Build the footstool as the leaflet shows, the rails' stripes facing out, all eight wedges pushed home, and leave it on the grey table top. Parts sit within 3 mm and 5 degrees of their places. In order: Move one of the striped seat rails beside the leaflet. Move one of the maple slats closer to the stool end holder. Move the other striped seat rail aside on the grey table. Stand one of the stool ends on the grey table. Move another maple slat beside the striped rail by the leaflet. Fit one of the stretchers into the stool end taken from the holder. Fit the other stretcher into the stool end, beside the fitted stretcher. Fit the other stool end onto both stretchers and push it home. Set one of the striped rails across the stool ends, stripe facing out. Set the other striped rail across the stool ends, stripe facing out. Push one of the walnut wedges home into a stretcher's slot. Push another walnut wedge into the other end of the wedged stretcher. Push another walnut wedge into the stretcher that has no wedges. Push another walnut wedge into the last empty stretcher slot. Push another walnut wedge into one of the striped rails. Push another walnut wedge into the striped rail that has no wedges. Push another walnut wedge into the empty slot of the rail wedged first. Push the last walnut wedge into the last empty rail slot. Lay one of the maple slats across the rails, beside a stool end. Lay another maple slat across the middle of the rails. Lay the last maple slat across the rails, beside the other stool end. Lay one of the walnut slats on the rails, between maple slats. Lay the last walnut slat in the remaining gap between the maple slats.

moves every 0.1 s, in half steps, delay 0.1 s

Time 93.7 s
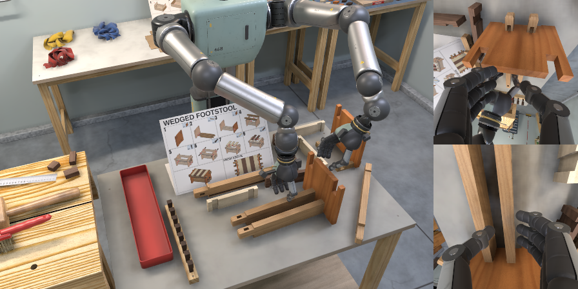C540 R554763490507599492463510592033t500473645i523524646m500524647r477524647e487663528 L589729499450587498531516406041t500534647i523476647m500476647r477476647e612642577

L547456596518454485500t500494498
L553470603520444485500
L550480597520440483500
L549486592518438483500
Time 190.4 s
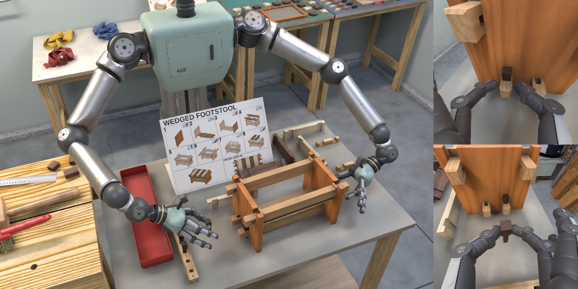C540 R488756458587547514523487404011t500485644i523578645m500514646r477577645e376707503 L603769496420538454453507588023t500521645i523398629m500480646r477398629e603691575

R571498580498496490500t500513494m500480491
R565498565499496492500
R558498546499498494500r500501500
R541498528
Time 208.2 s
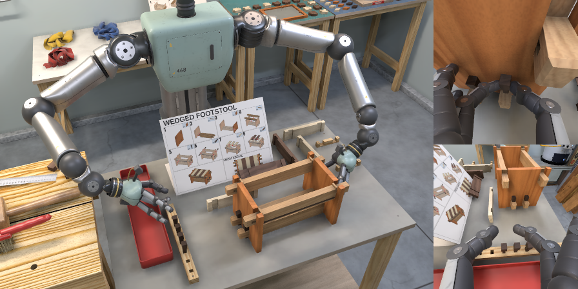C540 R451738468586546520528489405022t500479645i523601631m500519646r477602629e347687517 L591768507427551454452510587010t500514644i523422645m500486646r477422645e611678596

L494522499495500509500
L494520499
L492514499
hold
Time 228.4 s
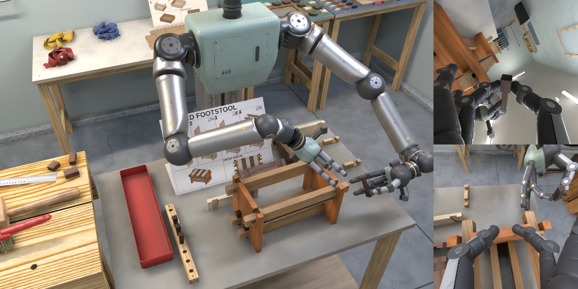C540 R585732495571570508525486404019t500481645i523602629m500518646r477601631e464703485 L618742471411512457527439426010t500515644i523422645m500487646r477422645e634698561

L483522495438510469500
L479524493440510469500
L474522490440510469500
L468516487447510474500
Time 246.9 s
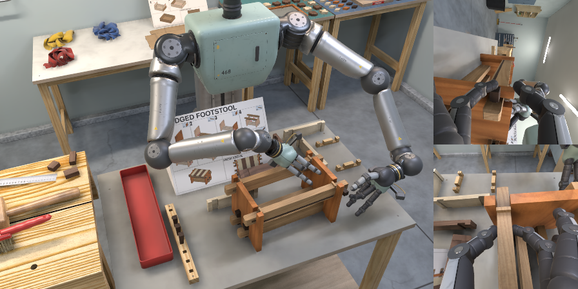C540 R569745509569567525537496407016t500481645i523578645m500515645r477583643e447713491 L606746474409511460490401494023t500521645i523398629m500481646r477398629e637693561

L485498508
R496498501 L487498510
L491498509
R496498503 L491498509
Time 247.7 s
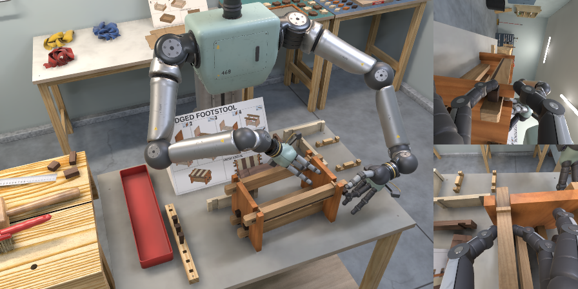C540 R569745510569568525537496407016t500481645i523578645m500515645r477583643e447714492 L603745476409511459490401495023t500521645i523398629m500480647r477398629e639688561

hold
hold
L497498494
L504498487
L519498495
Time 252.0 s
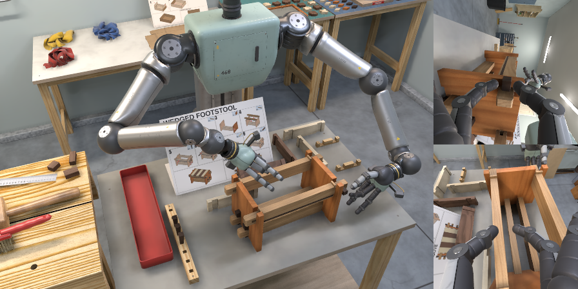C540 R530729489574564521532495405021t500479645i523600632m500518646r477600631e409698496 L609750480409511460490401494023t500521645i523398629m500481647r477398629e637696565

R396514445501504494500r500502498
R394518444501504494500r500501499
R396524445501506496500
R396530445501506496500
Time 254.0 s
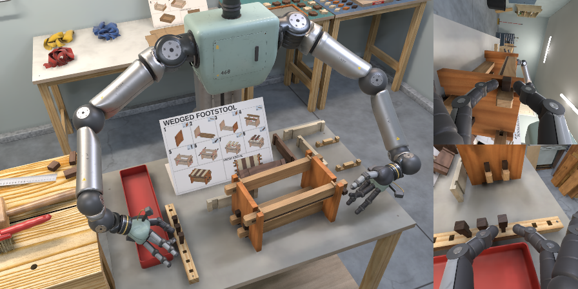C540 R454765449583554514521493402022t500479645i523600632m500519646r477603629e392688507 L609750480409511460490401494023t500521645i523398629m500481647r477398629e637696565

R507502503
R515508508496500503500
R520514511497498505500
R518516511
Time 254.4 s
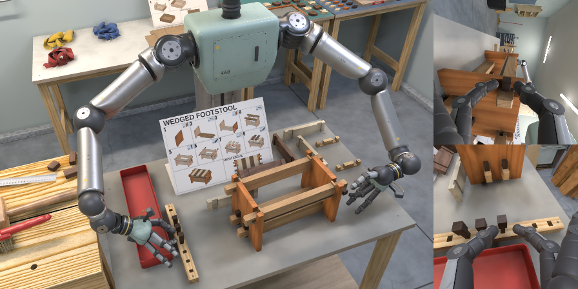C540 R456766449583555513521492403022t500479645i523600632m500519646r477603629e392689507 L609750480409511460490401494023t500521645i523398629m500481647r477398629e637696565

R516512510
R511508506
R505502503t500504500i500503497m500497500
R503500506t500505500m500495500
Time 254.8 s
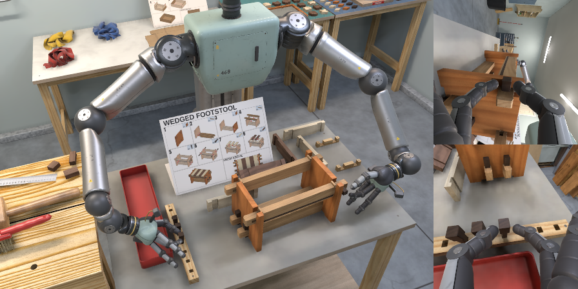C540 R459769450582556514522492403021t500479645i523600632m500519646r477603629e392691507 L609750480409511460490401494023t500521645i523398629m500481647r477398629e637696565

Rt500505500
Rt500505500i500503497m500495500
Rt500505498i500503498m500492497
Rt500516492i500500499m500474487r500495504
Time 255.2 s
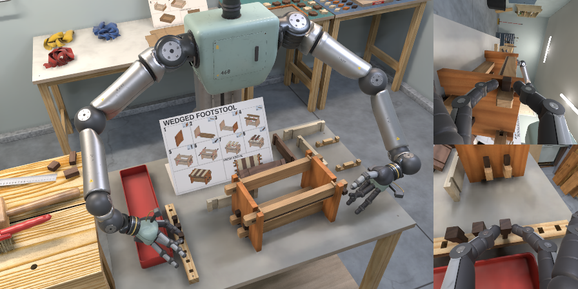C540 R459770451582556514522492403014t500483645i523600632m500515647r477603629e392691508 L609750480409511460490401494023t500521645i523398629m500481647r477398629e637696565

Rt500527485i500497502m500461474r500494505
Rt500529483i500494505m500458471r500494505
Rt500529483i500494505r500494505
Ri500494505m500458471r500494505
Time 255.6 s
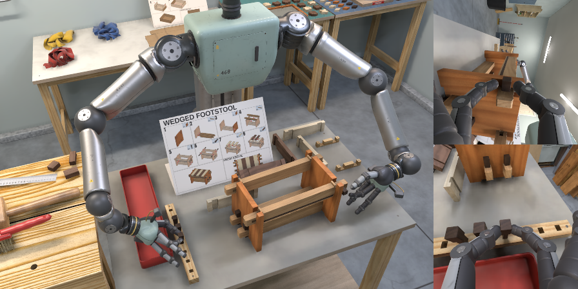C540 R459770451582556514522492403010t500486644i523597634m500513646r477597634e392691508 L609750480409511460490401494023t500521645i523398629m500481647r477398629e637696565

Rt500528484i500493505r500493505
Ri500493504r500493504
hold
Ri500495503r500494503
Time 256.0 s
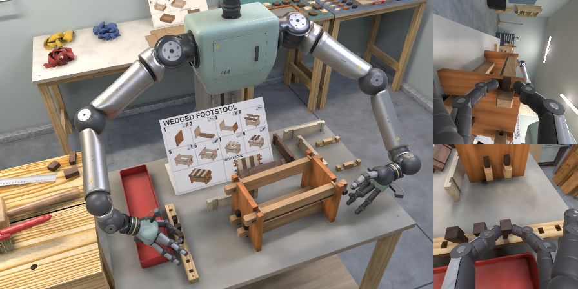C540 R459770451582556514522492403010t500486644i523589640m500513646r477589639e392691508 L609750480409511460490401494023t500521645i523398629m500481647r477398629e637696565

Ri500493504r500493504
hold
Ri500496502r500494503
R503498504
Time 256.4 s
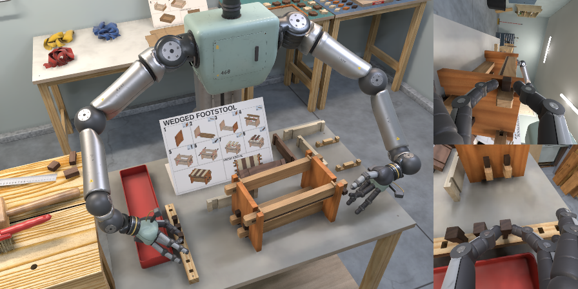C540 R459770451582556514522492403010t500486644i523581644m500513646r477581644e392691508 L609750480409511460490401494023t500521645i523398629m500481647r477398629e637696565

Ri500498501
hold
hold
R502470502 L497478478499498494500t500499500m500501500
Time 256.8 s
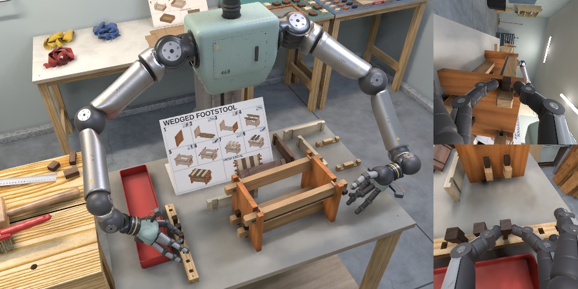C540 R460770451582556514522492403010t500486644i523579645m500513646r477579645e392691508 L609750480409511460490401494023t500521645i523398629m500481647r477398629e637696565

R503446508498500498500 L493456455496498488500
R511458531493496493500 L479440443489498481500e514414459
R519484556490490487500 L463440443482498476500e517392465
R522490574487488484500 L449440447479500469500e511380470
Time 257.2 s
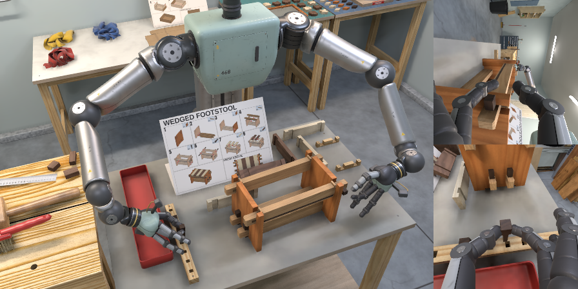C540 R462762456584553514525487404010t500486644i523579645m500513646r477579645e386687514 L604740468412519457479402502021t500520645i523398629m500482647r477398629e640679558

R518482586488488478500 L434440452474502462500e504374477
R515478593485486472500 L420442458471504456500e497378482
R518474586472484466500 L406448466470510448500e490388485
R524474575459484460500 L395454476468516440500e479394485
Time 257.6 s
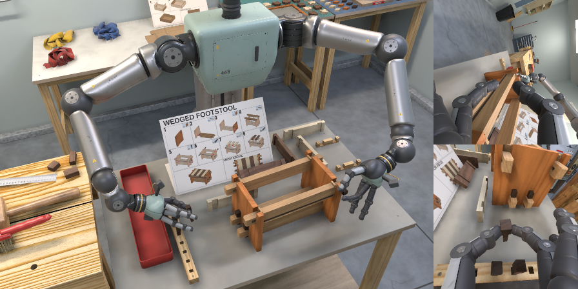C540 R466758473590541517530472409010t500486644i523579645m500513646r477579645e380682521 L590729459417533454455413520021t500520645i523398629m500482647r477398629e641658554

R528476562451488457500 L390458485468520436500e471404480
R528480552447494460500 L390468493470524436500e464420475
R532482548445500462500 L391476499472528438500e454432465
R535484545443506462500 L392480507476532439500e444440456
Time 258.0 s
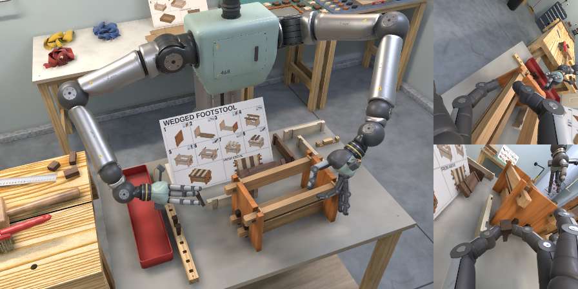C540 R473753485597519514523433430010t500486644i523579645m500513646r477579645e376678526 L566722455431557455428449548021t500520645i523398629m500482647r477398629e635638551

R539484542444510464500 L389486513478534439500e431444448
R543484542442514469500 L386492520480536440500e407436440
R551484543443518475500 L383500527485538442500
R555486542449520482500 L386508532487538445500
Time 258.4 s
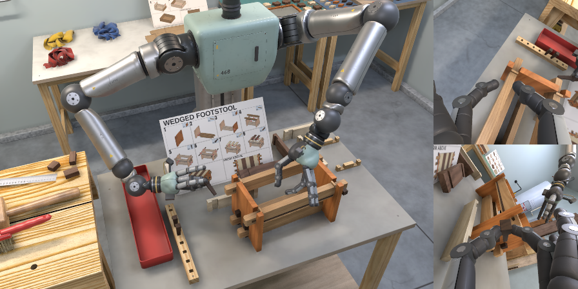C540 R482750494600498502499406465010t500486644i523579645m500513646r477579645e376684531 L542720458450577460431492572021t500520645i523398629m500482647r477398629e620624541

R554490536460516490500 L395518539489534457500
R547494529475510496500 L411526538491528471500
R531496515488504500500 L442534531496516485500
L469536523499508494500
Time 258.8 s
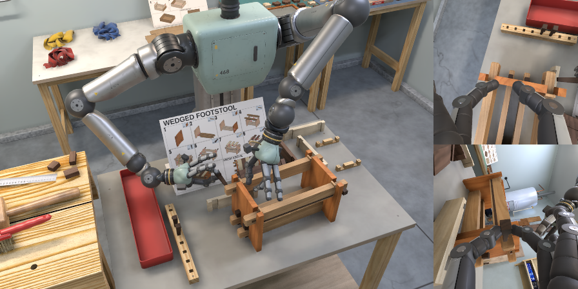C540 R492748500599491494490401491010t500486644i523579645m500513646r477579645e377691535 L521725466465586464451516586021t500520645i523398629m500482647r477398629e594614530

L488522512
R500498502 L497506505
hold
hold
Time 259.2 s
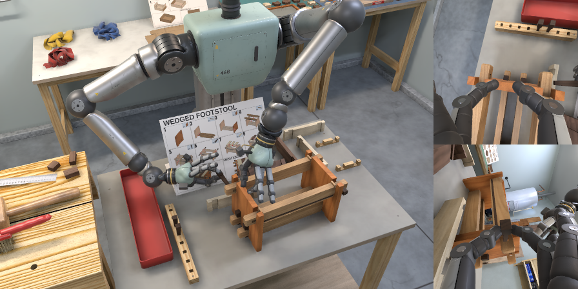C540 R493748500599491494491401491010t500486644i523579645m500513646r477579645e378692535 L518729468465587465453516587021t500520645i523398629m500482647r477398629e590616527

hold
hold
L504498501
L506498501
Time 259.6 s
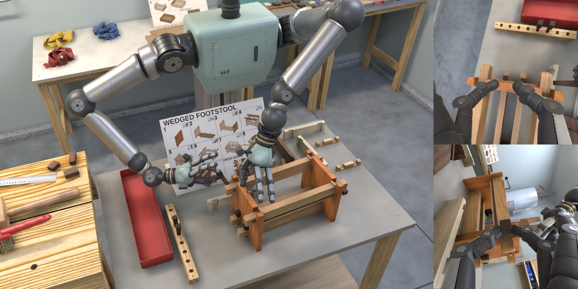C540 R493748500599491494491401491010t500486644i523579645m500513646r477579645e378691535 L518729468465587465453516587021t500520645i523398629m500482647r477398629e590616527

hold
hold
hold
L507520507498498500500
L512540510
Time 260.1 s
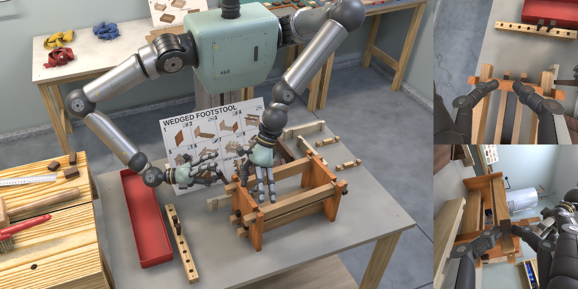C540 R493748500599491494491401491010t500486644i523579645m500513646r477579645e378691535 L519729467465587464453516587021t500520645i523398629m500482647r477398629e591617527

L509538509
L505524505
L501516504
L502518502
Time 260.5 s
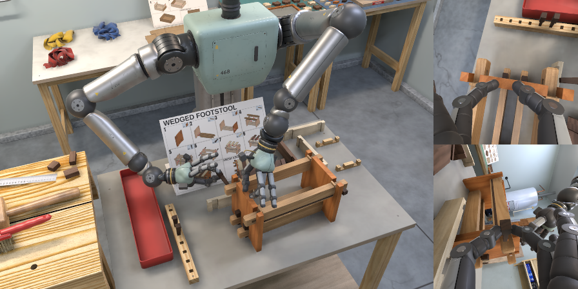C540 R493748500599491494491401491010t500486644i523579645m500513646r477579645e378691535 L520736469465586464452517586019t500518644i523398629m500482647r477398629e591621525

hold
L506516499t500504502
Lt500505503
hold
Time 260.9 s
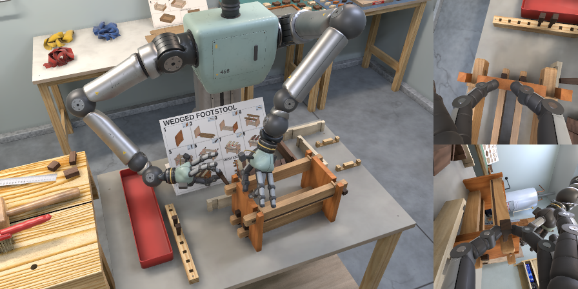C540 R493748500599491494491401491010t500486644i523579645m500513646r477579645e378692535 L519736469464586464452516586017t500517643i523398629m500482647r477398629e592622525

R504498499 Lt500506503
R512500496498502498500 Lt500507504
R521500493494502499500
R519500493 Lt500508504
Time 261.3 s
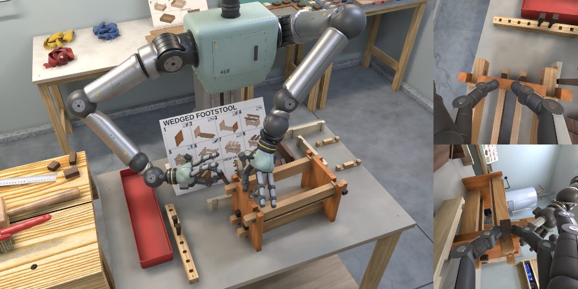C540 R494748500599490493490401493010t500486644i523579645m500513646r477579645e378693535 L519736469464586464452516586018t500517644i523398629m500482647r477398629e592622525

R511498494
R505498495
R504496497 Lt500508503
R504496499496502499500 Lt500509503
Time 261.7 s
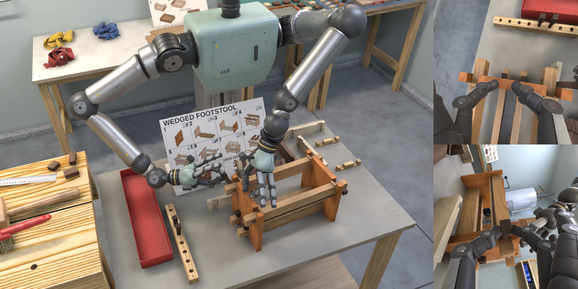C540 R496748498599491493490401494010t500486644i523579645m500513646r477579645e379695535 L520736469464586464452516586018t500518644i523398629m500482647r477398629e592621525

R504500499491504497500
R507506495489506494500 Lt500510504
R509508493487506492500e512526500
R505506495e510516496
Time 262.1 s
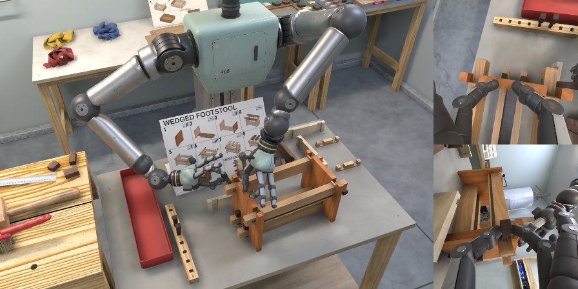C540 R497749497599486490486401502010t500486644i523579645m500513646r477579645e381699536 L520736469464586464452516586019t500519645i523398629m500482647r477398629e592621525

R502502498496500499500
Lt500510503
R502498502m500457470r500499500
R502498500500502500500
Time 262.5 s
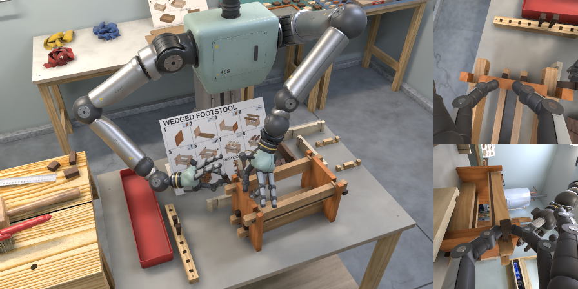C540 R497749497598485490486401504010t500486644i523579645m500513646r477579645e381699535 L520736469464586464452516586020t500519645i523398629m500482647r477398629e592621525

R507500495500508500500
R515500490500512500500 Lt500510503
R516500485500510500500
R513500482500506500500
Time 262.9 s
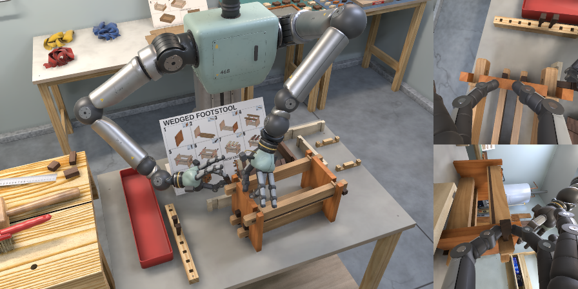C540 R499749495598485485486401505010t500486644i523579645m500513646r477577645e382701537 L520736469464586464452516586020t500519645i523398629m500482647r477398629e592621525

R513498478500502500500
R513498480500498500500 Lt500511504
R513498480500492500500
R513498480500490500500
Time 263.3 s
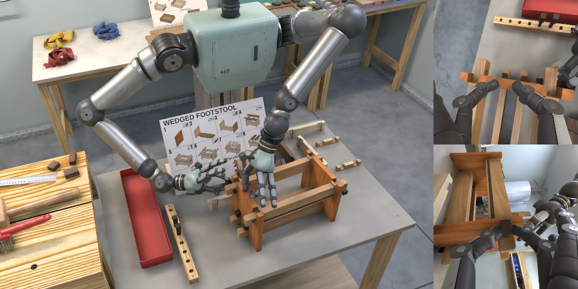C540 R501749491598485484486401505010t500486644i523579645m500514646r477578645e383703536 L520736469464586464452516586020t500519645i523398629m500482647r477398629e592621525

R512498484500492500500 Lt500511503
R514498486t500526486
R511498492
hold
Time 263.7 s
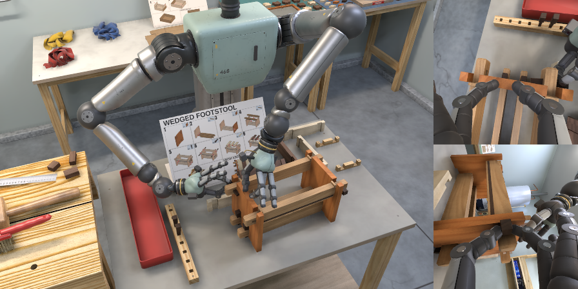C540 R501749488598485489486401504010t500487643i523579645m500514646r477578645e384704533 L520736469464586464452516586020t500519644i523398629m500482647r477398629e592621525

hold
R504498497t500514494m500475488
R500498498t500501500m500499500
Rt500499500m500501500
R500500500
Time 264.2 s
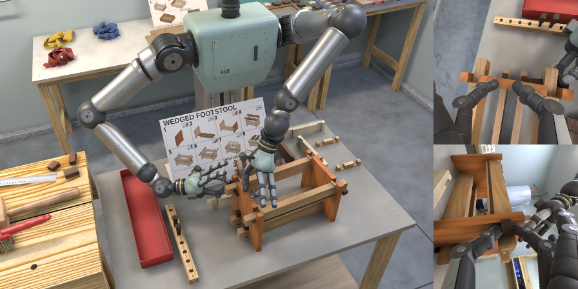C540 R501749488598485489486401504012t500485644i523579645m500516647r477578645e384704533 L520736468464586464452516586020t500519644i523398629m500482647r477398629e592621525

Rt500499499 Lt500510503
R500498500m500500499
R495498497t500498500m500501500 Lt500509503
R487500494t500498500m500501500
R475500494m500501500
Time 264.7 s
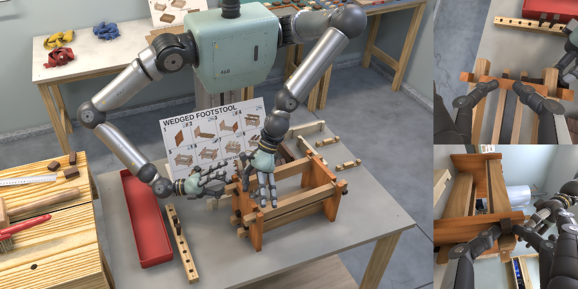C540 R501749488598485489486401504016t500483643i523579645m500517646r477578645e384703533 L520736468464586464452516586020t500520644i523398629m500482647r477398629e592621525

R467500495i500505497m500501500r500506497
R477500497t500498501i500513492m500502500r500515492 Lt500509504
Rt500498501i500514492r500517491 Lt500508504
Rt500498501i500515490r500513492
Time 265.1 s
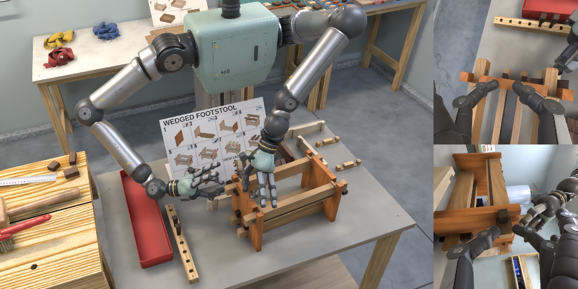C540 R495749487598485489486401504019t500482644i523587641m500518646r477587640e382701534 L520736468464586464452516586020t500519644i523398629m500482647r477398629e592621525

R502500500t500498501i500511491r500511492
Ri500508493r500505496
Rr500507493
Rr500504496
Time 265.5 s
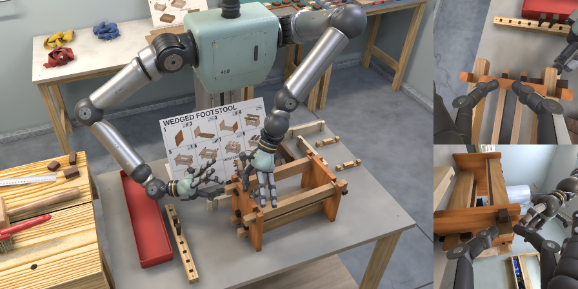C540 R495749487598485489485401504021t500480645i523599632m500519646r477598633e382701534 L520736469464586464452516586019t500518645i523398629m500482647r477398629e592621525

R502500498i500502499r500504497
Rt500499500r500502498 Lt500510503
Rr500504497
R500500502r500502498
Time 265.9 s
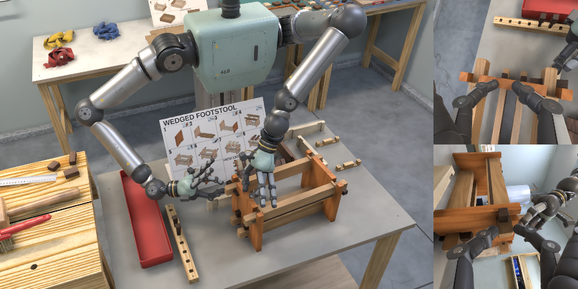C540 R495749486598485489485401504022t500479645i523603629m500519646r477601631e383701534 L520736469464586464452516586019t500518645i523398629m500482647r477398629e592621525

Rr500501499
R487502492509496505500t500501500
R463506473526492512500r500502498
R443508460544490519500
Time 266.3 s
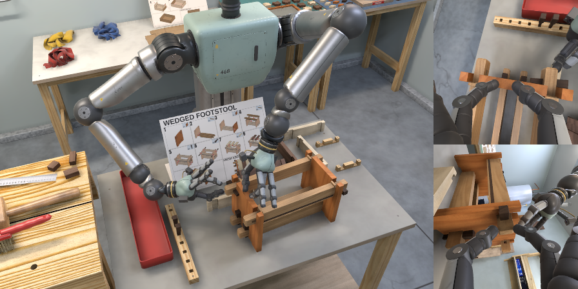C540 R491750484599490491489401495022t500479645i523603629m500519646r477601631e381698533 L520736469464586464452516586020t500519645i523398629m500482647r477398629e592621525

R434508454557490525500
R436508455562492531500
R438508455564494534500
R441508461562498535500 Lt500509502
